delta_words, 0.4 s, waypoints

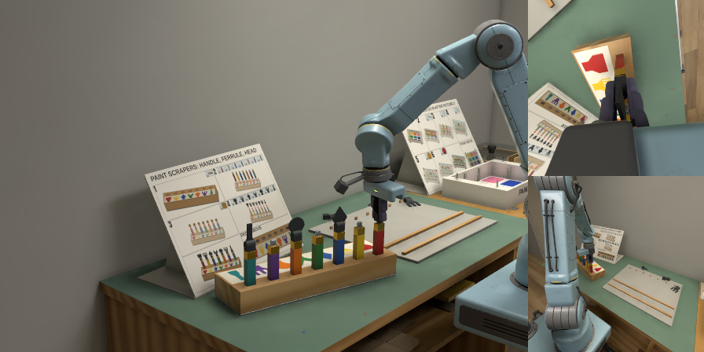R 269 521 1612, 7 100 5, 51 1 -86, 13. Base. Camera 1526, 0 26 97, 100 0 0

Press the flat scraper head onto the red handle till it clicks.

R down 8 close 13 B500501500
